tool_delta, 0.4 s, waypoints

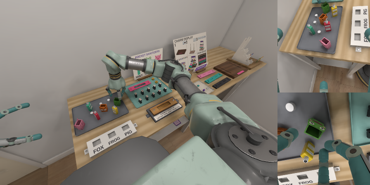R -117 479 433, 1 100 0, 97 -1 -23, 35, tips 0 -56 147, 9 5 147, -9 5 147. L -399 363 175, 52 57 63, 84 -21 -50, 142, tips 0 82 147, 71 -41 147, -71 -41 147. Base. Camera 576, 0 72 70, 100 0 0

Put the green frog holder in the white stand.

R500498552500500499499t500500500i501500500m499500500 L500501500 B500500500
